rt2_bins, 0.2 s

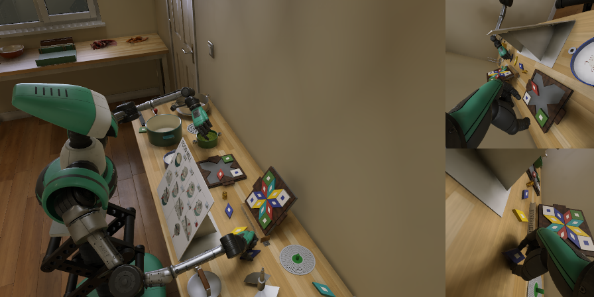R 607 -285 16, 45 -8 -89, 17 99 0, 17, tips 15 24 124, 15 69 125, 6 43 73, -10 40 65, -21 39 59. L 533 308 176, 46 -4 -89, 9 100 0, 28, tips 15 -17 124, 15 -77 125, 6 -44 74, -10 -40 66, -21 -39 60. Base. Camera 382 -1036 1073, 14 80 -59, 98 -18 -2

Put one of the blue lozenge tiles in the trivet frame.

0 128 128 128 128 128 128 251 128 130 127 128 126 127 128 128 127 128 128 127 128 128 127 128 128 128 128 128 128 181 128 128 128 128 128 128 128 128 128 128 128 128 128 128 128 128 128 128
